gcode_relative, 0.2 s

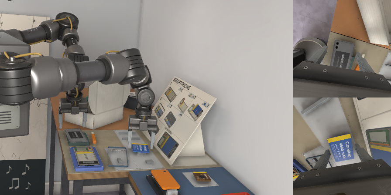R 614 -31 824, 0 -1 -100, 90 -44 1, 78. L 423 232 845, 8 23 -97, 98 -19 3, 89. Camera -146 -1227 1366, 52 82 -23, 85 -52 9

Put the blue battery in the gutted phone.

T1 G91 G1 X0.1 Y0.2 Z-0.3 A0.0 B0.0 C0.0 S61.0
